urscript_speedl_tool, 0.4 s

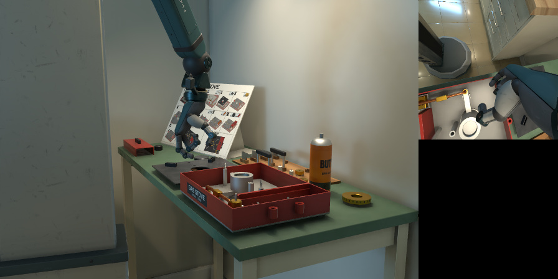R -25 253 1122, 48 80 -36, -74 59 33, 32, tips 15 15 111, 16 79 113, 7 43 74. Base. Camera 383, 0 19 98, 100 1 0

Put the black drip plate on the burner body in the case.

speedl(in_tool([-0.093, 0.080, -0.070, -0.15, 0.20, 1.41]), a=5)
rq_move(176)
set_thumb([0.001, -0.011, 0.001])
set_index([0.001, 0.004, -0.009])
set_middle([-0.001, 0.000, 0.005])
set_base([0.000, 0.000, 0.000])
